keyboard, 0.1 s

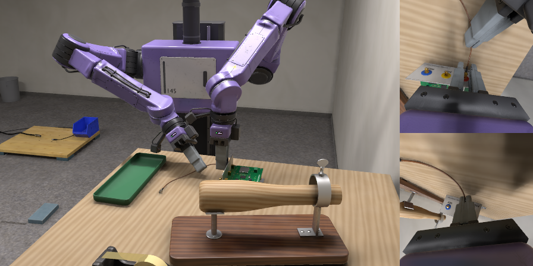R -2 482 1014, 55 64 -53, 30 44 84, 2. L 58 464 996, 0 100 0, 26 0 97, 16. Camera 511, 0 35 94, 100 1 0

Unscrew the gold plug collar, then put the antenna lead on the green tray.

L> x16
